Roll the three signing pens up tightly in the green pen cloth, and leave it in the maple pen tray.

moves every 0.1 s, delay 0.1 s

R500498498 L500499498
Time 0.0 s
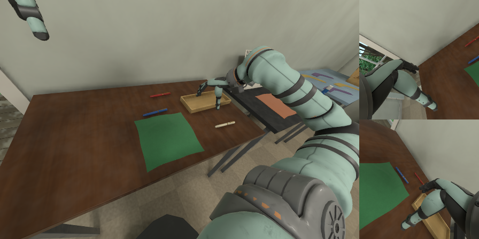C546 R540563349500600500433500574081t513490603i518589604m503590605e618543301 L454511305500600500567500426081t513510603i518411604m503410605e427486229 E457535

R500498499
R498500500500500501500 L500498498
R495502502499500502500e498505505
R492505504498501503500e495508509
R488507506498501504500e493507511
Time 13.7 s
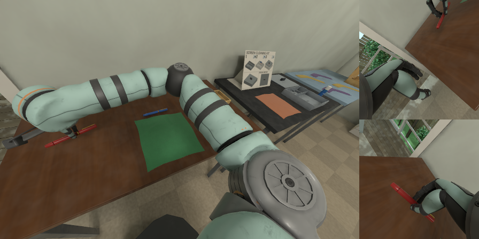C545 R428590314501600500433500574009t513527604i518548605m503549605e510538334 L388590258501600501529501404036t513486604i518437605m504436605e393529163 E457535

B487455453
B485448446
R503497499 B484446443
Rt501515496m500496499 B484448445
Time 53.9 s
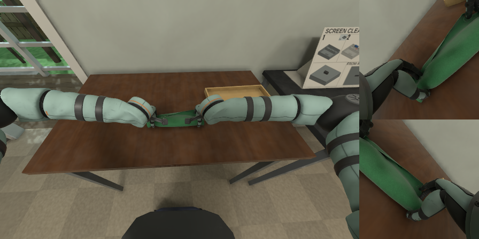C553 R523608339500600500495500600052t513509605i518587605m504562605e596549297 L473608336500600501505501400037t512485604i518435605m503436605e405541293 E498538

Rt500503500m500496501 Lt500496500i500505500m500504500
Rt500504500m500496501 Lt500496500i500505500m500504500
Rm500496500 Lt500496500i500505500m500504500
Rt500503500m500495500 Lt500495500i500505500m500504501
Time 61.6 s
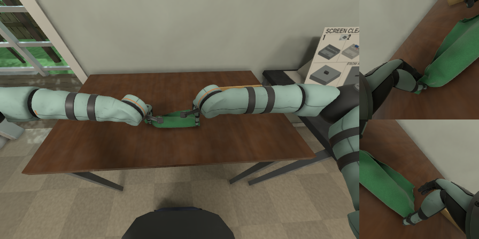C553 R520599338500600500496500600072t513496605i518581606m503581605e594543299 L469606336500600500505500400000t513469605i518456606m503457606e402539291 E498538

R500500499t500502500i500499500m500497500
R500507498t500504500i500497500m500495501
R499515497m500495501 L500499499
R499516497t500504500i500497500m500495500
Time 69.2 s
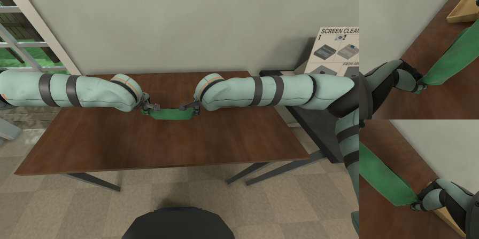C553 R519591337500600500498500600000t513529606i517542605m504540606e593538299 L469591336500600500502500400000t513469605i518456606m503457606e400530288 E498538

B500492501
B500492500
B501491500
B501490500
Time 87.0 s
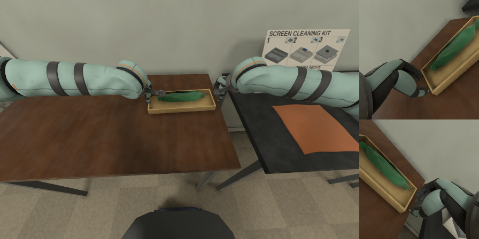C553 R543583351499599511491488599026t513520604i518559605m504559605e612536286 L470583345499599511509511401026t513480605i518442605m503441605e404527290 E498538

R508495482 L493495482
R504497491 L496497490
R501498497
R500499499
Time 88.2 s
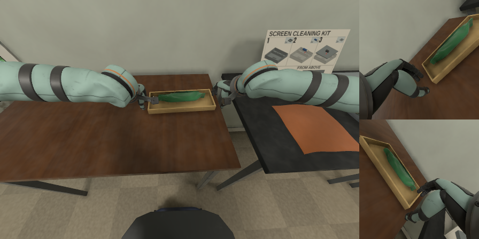C553 R542583346500599511469489595057t513505605i518575605m503574605e614537283 L467581337499599510510510401026t513480605i518442605m503441605e400525286 E498538

R485503505501482498500
R485503506501483498500
R485504506501483498500
R485504506501482497500
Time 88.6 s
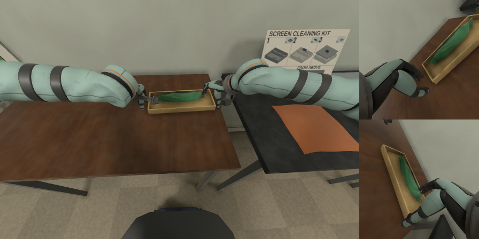C553 R534585349500599513442490581080t513493604i518586605m503585605e611539286 L467581337499599510510510401026t513480605i518442605m503441605e400525286 E498538

R485503506501482497500
R485503505501483498500
R485504505501483498500
R485504506501482498500
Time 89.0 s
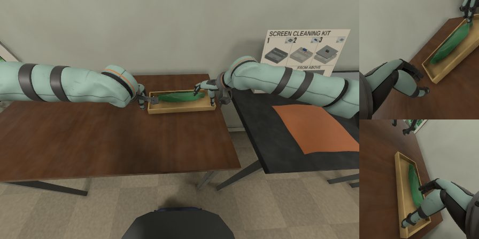C553 R528588352501599514422492562080t513493604i518586605m503585605e607542291 L467581337499599510510510401026t513480605i518442605m503441605e400525286 E498538

R485504506501482497500
R485504505501483497500
R485503505501483498500
R486504506501483497500
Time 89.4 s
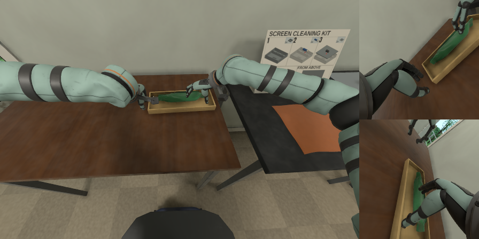C553 R521590355501599515408495539080t513493604i518586605m503585605e600546295 L467581337499599510510510401026t513480605i518442605m503441605e400525286 E498538

R486504506501483497500
R485503506501482498500
R486504506501482498500
R486504506501483497500
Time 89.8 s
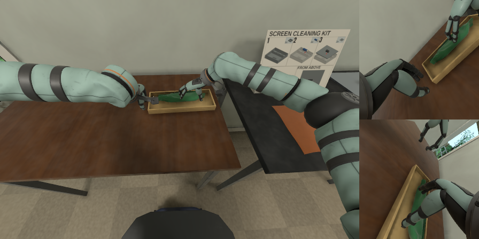C553 R514593359500599516401498513080t513493604i518586605m503585605e590550300 L467581337499599510510510401026t513480605i518442605m503441605e400525286 E498538

R485506505502483497500
R486508505502484498500
R491513503501489499500
R495517501500494499500
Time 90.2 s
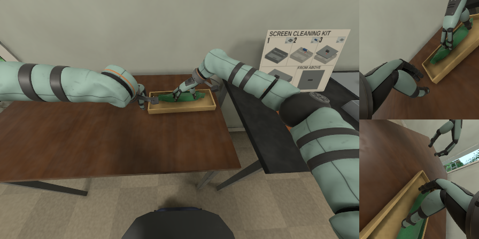C553 R508596362499599517401502486080t513493604i518586605m503585605e578553304 L467581337499599510510510401026t513480605i518442605m503441605e400525286 E498538

R499518500
R501517499
R500511501
R499505504
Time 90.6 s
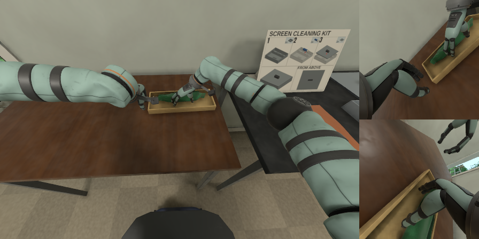C553 R507604362499599517402503481080t513493604i518586605m503585605e574558304 L467581337499599510510510401026t513480605i518442605m503441605e400525286 E498538

R500502505
R500499505
R500498505
R500498505
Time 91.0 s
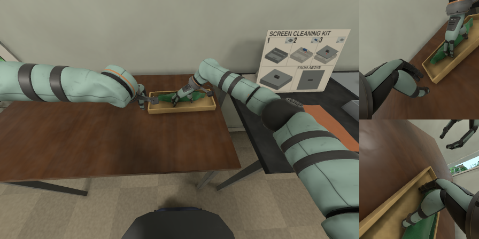C553 R507607365499599517402503481080t513493604i518586605m503585605e570559304 L467581337499599510510510401026t513480605i518442605m503441605e400525286 E498538

R500498505
R500498504
hold
R500498499
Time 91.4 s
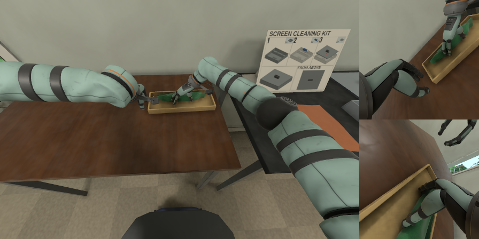C553 R506606368499599517402503481080t513493604i518586605m503585605e566558305 L467581337499599510510510401026t513480605i518442605m503441605e400525286 E498538

hold
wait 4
R502498498
hold
hold
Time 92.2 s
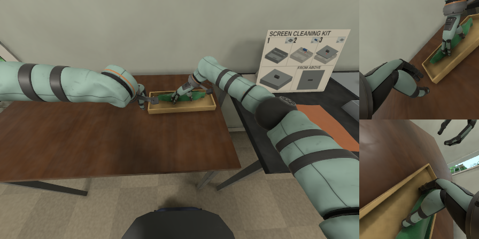C553 R506606368499599517402503481080t513493604i518586605m503585605e566558305 L467581337499599510510510401026t513480605i518442605m503441605e400525286 E498538

hold
hold
hold
hold
hold
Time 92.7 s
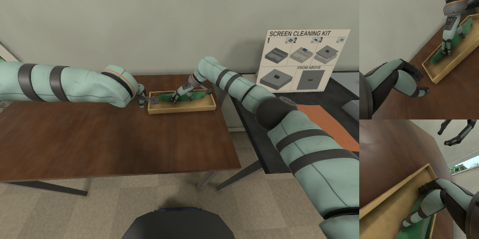C553 R507606368499599517402503481080t513493604i518586605m503585605e566558305 L467581337499599510510510401026t513480605i518442605m503441605e400525286 E498538

hold
hold
R500498500
R500498502
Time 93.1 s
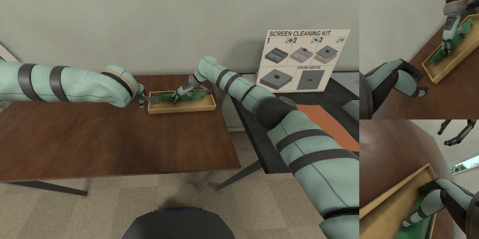C553 R507606368499599517402503481080t513493604i518586605m503585605e566558305 L467581337499599510510510401026t513480605i518442605m503441605e400525286 E498538

R500498503
R500498503
hold
hold
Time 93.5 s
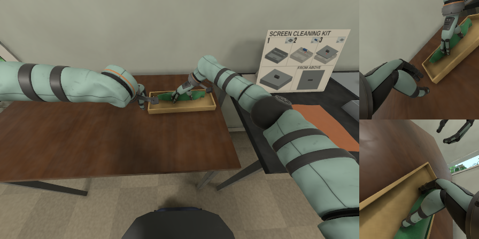C553 R506606370499599517402503481080t513493604i518586605m503585605e563558305 L467581337499599510510510401026t513480605i518442605m503441605e400525286 E498538

hold
hold
hold
R501496494
R502492489e515497500
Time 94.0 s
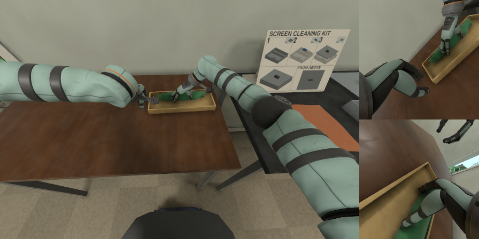C553 R506606370499599517402503481080t513493604i518586605m503585605e562557305 L467581337499599510510510401026t513480605i518442605m503441605e400525286 E498538

R502484489
R502476490
R502471491500501500500
R505471490500503501500
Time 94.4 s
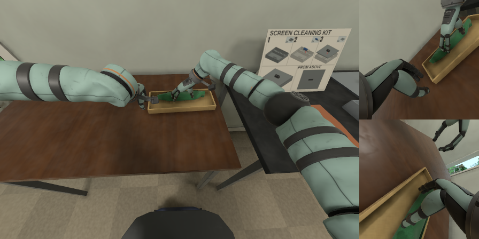C553 R507598366500598517402503481080t513493604i518586605m503585605e570554305 L467581337499599510510510401026t513480605i518442605m503441605e400525286 E498538

R515475485499507501500
R525480480498511502500
R531484477498514502500
R532486475497515502500
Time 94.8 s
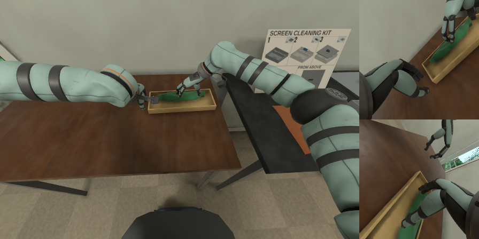C553 R515588359500599517400501495080t513493604i518586605m503585605e584549302 L467581337499599510510510401026t513480605i518442605m503441605e400525286 E498538

R531487475497515503500e542488479
R530488476497515503500
R528489478497514502500
R525490481497512501500
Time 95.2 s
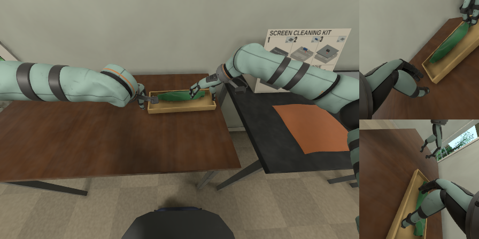C553 R528583349500599513402497518080t513493604i518586605m503585605e603544293 L467581337499599510510510401026t513480605i518442605m503441605e400525286 E498538

R520491485498509501500
R514493488499507501500
R508496493
R502498498499501500500
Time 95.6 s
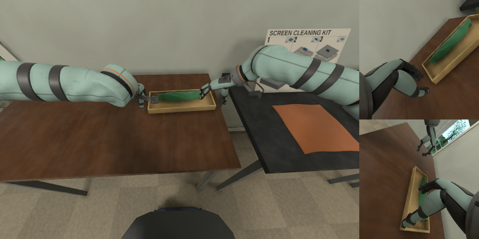C553 R536580343500599512405496531080t513493604i518586605m503585605e613540285 L467581337499599510510510401026t513480605i518442605m503441605e399525286 E498538

hold
hold
hold
hold
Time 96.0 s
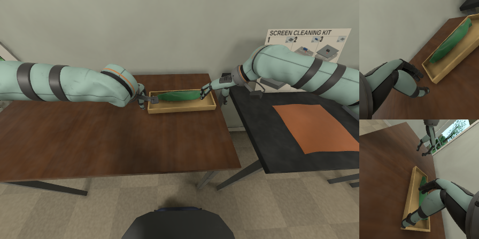C553 R536580343500599510405496531080t513493604i518586605m503585605e613539284 L467581337499599510510510401026t513480605i518442605m503441605e400525286 E498538

hold
hold
hold
hold
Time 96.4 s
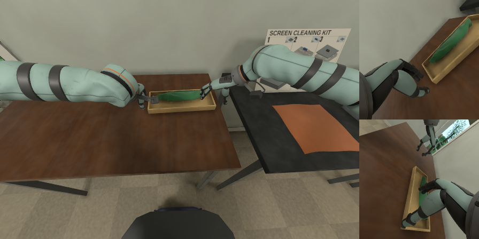C553 R536580343500599511405496531080t513493604i518586605m503585605e613539284 L467581337499599510510510401026t513480605i518442605m503441605e400525286 E498538

hold
hold
hold
hold
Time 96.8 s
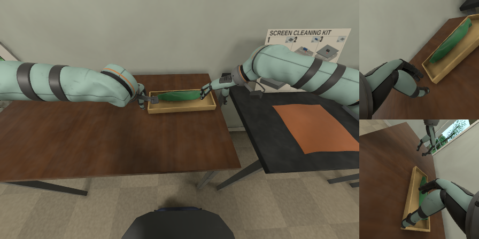C553 R536580343500599511405496531080t513493604i518586605m503585605e613539284 L467581337499599510510510401026t513480605i518442605m503441605e400525286 E498538

done
